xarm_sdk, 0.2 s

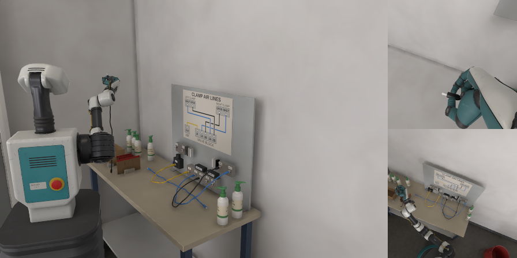R 729 -214 643, 78 45 43, 50 -87 0, 1, tips 17 34 107, 19 56 108, 7 45 62, -10 43 56, -22 42 51. Base. Camera -1157 -243 809, 94 -24 -26, -25 -97 0
arm.set_servo_cartesian([729.4, -213.7, 642.5, 0.1, -64.6, -150.2])
arm.set_gripper_position(9)
arm.move_thumb(16.8, 34.4, 106.6)
arm.move_index(18.5, 56.0, 108.2)
arm.move_middle(6.6, 44.8, 62.2)
arm.move_ring(-10.2, 42.8, 56.0)
arm.move_little(-21.9, 42.0, 51.1)
base.move(0.0, 0.0, 0.0)

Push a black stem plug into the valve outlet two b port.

arm.set_servo_cartesian([730.7, -215.3, 641.5, 0.0, -64.7, -150.0])
arm.set_gripper_position(0)
arm.move_thumb(18.3, 41.7, 103.4)
arm.move_index(19.5, 49.6, 104.9)
arm.move_middle(6.6, 44.5, 62.9)
arm.move_ring(-10.6, 42.3, 56.0)
arm.move_little(-21.5, 42.0, 51.0)
base.move(-24.7, -19.9, 0.7)
